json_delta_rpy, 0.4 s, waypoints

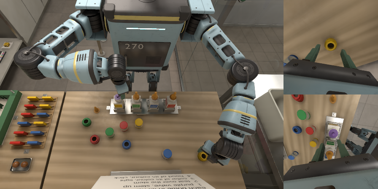R 305 -117 198, 0 0 -100, -93 -36 -1, 42. L 589 315 62, 0 0 -100, 65 76 0, 68. Base. Camera 678 -50 863, -48 5 -88, 2 100 4

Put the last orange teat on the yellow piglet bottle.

{"right": {"position": {"x": 9.1, "y": -143.4, "z": -79.2}, "rotation": {"roll": -0.6, "pitch": 0.2, "yaw": 22.7}}, "left": {"position": {"x": 0.0, "y": 0.1, "z": 0.2}}}
